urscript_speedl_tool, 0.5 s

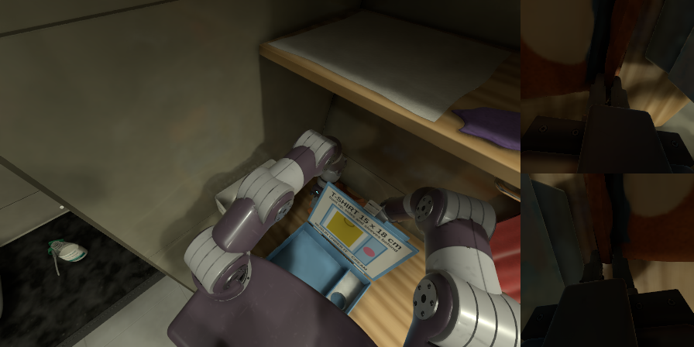R 317 781 324, -39 92 8, 73 26 63, 17. L 228 778 437, -14 97 -20, -73 -24 -64, 10. Base. Head 35 52. Camera 1698, 0 79 61, 100 0 0

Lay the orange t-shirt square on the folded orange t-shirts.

speedl(in_tool([0.008, -0.016, -0.029, 0.01, 0.00, 0.01]), a=5) # right
rq_move(126) # right
speedl(in_tool([0.001, 0.016, -0.028, -0.01, 0.00, 0.00]), a=5) # left
rq_move(124) # left
set_base([0.000, 0.000, 0.000])
set_head([0.00, 0.00])
